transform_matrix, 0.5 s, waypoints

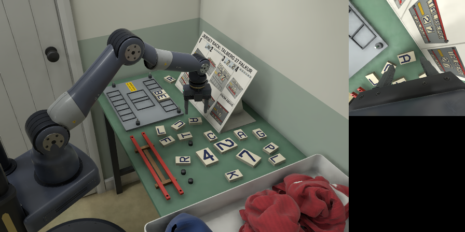R 636 -166 66, 0 1 -100, 71 -71 -1, 70. Base. Camera -312 -826 925, 61 50 -61, 63 -77 0
matrix: 0.705 0.709 0.001 0.636 0.709 -0.705 0.009 -0.166 0.008 -0.006 -1.000 0.066; gripper: 0.070
base: 0.000 0.000 0.000

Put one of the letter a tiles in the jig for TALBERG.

matrix: 0.708 0.706 -0.001 0.634 0.706 -0.708 0.008 -0.165 0.004 -0.007 -1.000 0.026
